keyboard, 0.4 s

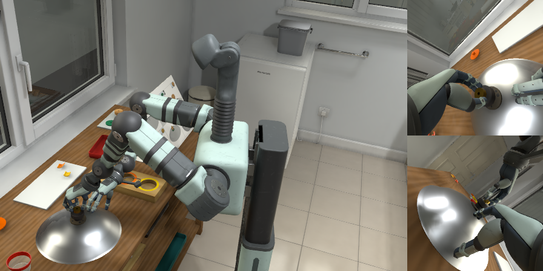R -319 1088 1237, -27 87 -42, -47 -50 -73, 79, tips 13 -7 104, 20 83 106, 5 86 105, -8 34 56. L -372 1015 1151, 0 100 0, 99 0 12, 21, tips 13 -23 105, 22 -55 106, 6 -58 106, -9 -36 47. Base. Camera 1131, 4 51 86, 100 -7 0

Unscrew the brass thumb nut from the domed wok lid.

R> x15 index 0 1 -1 middle 0 0 -1 L> z8 thumb 0 7 -1 index 0 -6 -1 middle 0 -6 -1 ring 0 0 1
